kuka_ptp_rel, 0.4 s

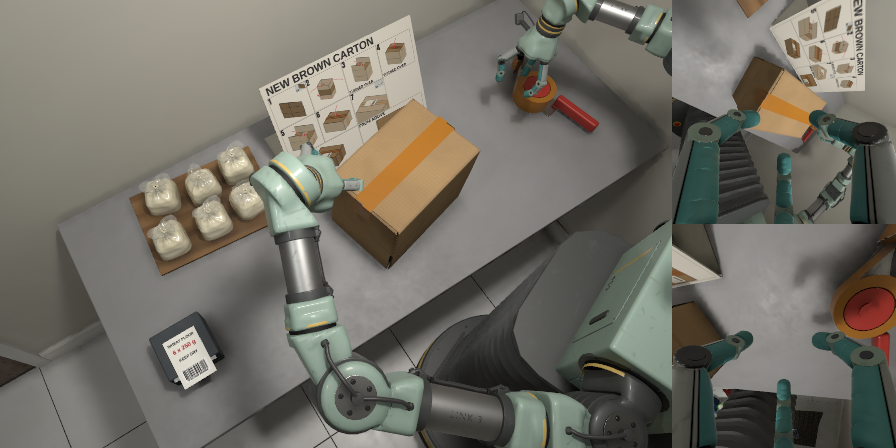R joints 80 70 -82 76 -112 101 -57, 485 -497 173, 3 22 -97, -85 -50 -14, 74, tips 0 -47 147, 38 22 147, -38 22 147. L joints 105 34 -82 73 -94 99 -18, 598 124 423, 11 -53 -84, 84 -40 37, 63, tips 0 40 146, 34 -20 147, -34 -19 146. Torso joints 419. Base. Camera 317 469 1252, 25 -32 -92, -79 -61 0

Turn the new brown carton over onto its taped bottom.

R: PTP_REL {A1 0.05, A2 -4.05, A3 5.15, A4 3.21, A5 6.53, A6 0.48, A7 10.75}
R: GRIP(48.2)
R: SET_thumb({thumb_x 0.0, thumb_y 12.1, thumb_z -1.9})
R: SET_index({index_x -14.1, index_y -8.1, index_z -3.1})
R: SET_middle({middle_x 14.8, middle_y -7.5, middle_z -3.1})
L: PTP_REL {A1 -7.38, A2 1.03, A3 -0.31, A4 1.46, A5 1.47, A6 -3.38, A7 -3.70}
L: GRIP(65.9)
